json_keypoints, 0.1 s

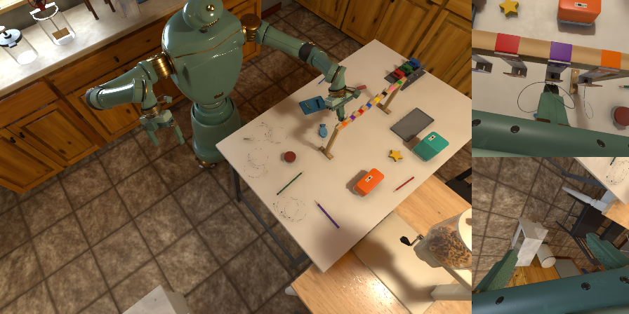R 511 -362 310, 48 -1 -87, 61 73 33, 110. L 706 348 167, 48 5 -87, 5 -100 -3, 0. Base. Camera 1116 -352 1153, -43 18 -88, 49 87 -6
{"right": {"points": [452.7, -360.8, 414.8, 471.5, -409.2, 288.6, 550.2, -314.8, 331.0]}, "left": {"points": [647.7, 341.4, 271.8, 706.2, 337.9, 166.6, 705.2, 357.9, 167.3]}, "base": [0.0, 0.0, 0.000]}

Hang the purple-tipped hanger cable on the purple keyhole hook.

{"right": {"points": [452.8, -360.8, 414.7, 471.6, -409.3, 288.5, 550.2, -314.9, 331.0]}, "left": {"points": [648.2, 341.4, 269.1, 706.9, 337.2, 163.9, 705.8, 358.6, 164.7]}}
